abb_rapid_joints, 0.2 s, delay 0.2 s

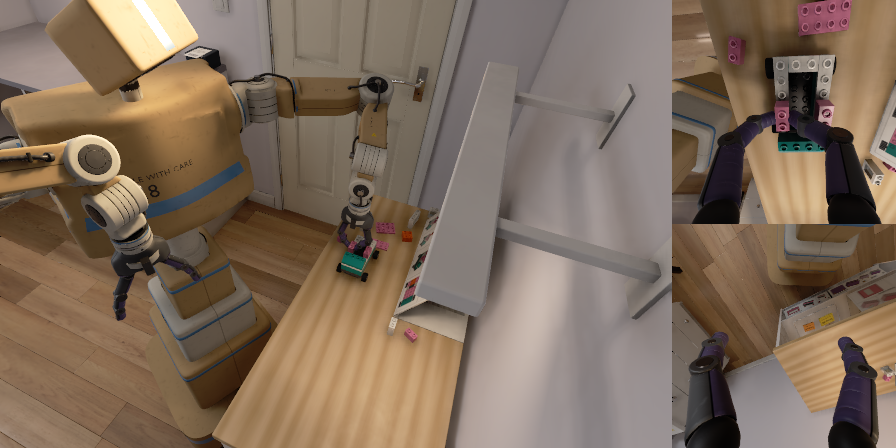R joints 125 15 -100 124 -70 27 111, 282 -123 1043, 0 0 -100, 0 100 0, 126, tips 0 -74 146, 0 74 147. L joints 95 65 -115 117 -70 -6 -14, 296 393 856, -2 -1 -100, 90 44 -2, 8, tips 0 11 144, 0 -14 146. Torso joints 519. Base. Camera 811 -146 1660, -53 48 -70, 63 77 5
T_ROB_R: MoveAbsJ [125.1,14.7,-100.2,123.9,-70.0,26.6,111.0], vmax, fine, tool0;
T_ROB_R: g_MoveTo 126.1;
T_ROB_R: Set_thumb [0.0,-74.4,146.1];
T_ROB_R: Set_index [0.0,73.6,146.7];
T_ROB_L: MoveAbsJ [95.5,64.8,-115.1,116.7,-70.3,-6.2,-13.6], vmax, fine, tool0;
T_ROB_L: g_MoveTo 8.4;
T_ROB_L: Set_thumb [0.0,11.1,144.5];
T_ROB_L: Set_index [0.0,-13.9,145.6];
Set_torso [519.2];
Set_base [0.0,0.0,0.0];

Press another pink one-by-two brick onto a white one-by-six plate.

T_ROB_R: MoveAbsJ [125.2,14.7,-100.1,123.9,-70.0,26.7,110.9], vmax, fine, tool0;
T_ROB_L: MoveAbsJ [95.4,64.7,-115.2,116.8,-70.3,-6.4,-13.5], vmax, fine, tool0;
T_ROB_L: g_MoveTo 0.0;
T_ROB_L: Set_thumb [0.0,-14.2,130.1];
T_ROB_L: Set_index [0.0,26.2,120.0];
